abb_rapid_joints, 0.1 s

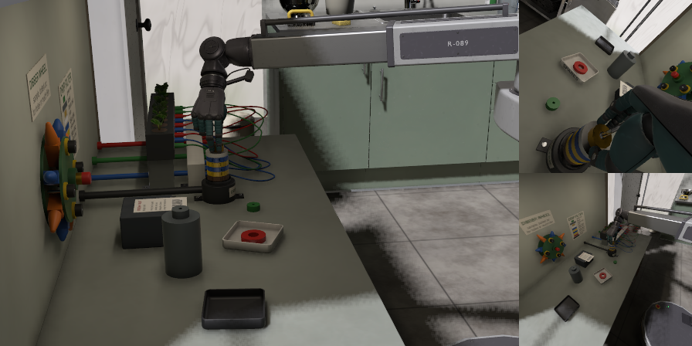R joints 21 85 305 37 -91 -99, 792 -174 941, 0 0 -100, 25 97 0, 29, tips 15 24 122, 24 68 123, 6 68 124, -8 28 65, -17 31 56. Torso joints 705. Camera 906 1580 1486, -12 -94 -33, -99 13 -2
MoveAbsJ [21.5,85.4,305.2,36.9,-90.5,-98.6], vmax, fine, tool0;
g_MoveTo 29.1;
Set_thumb [15.4,23.8,121.7];
Set_index [23.8,68.2,123.0];
Set_middle [6.5,67.6,123.8];
Set_ring [-8.1,28.5,64.6];
Set_little [-16.9,31.1,56.3];
Set_torso [705.3];

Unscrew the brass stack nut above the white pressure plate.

MoveAbsJ [21.5,85.1,256.2,35.9,-75.1,-78.1], vmax, fine, tool0;
g_MoveTo 34.4;
Set_thumb [15.4,19.8,121.7];
Set_index [23.8,73.2,123.0];
Set_middle [6.5,71.6,122.7];
Set_ring [-8.1,28.5,65.6];
Set_little [-16.9,31.1,57.3];
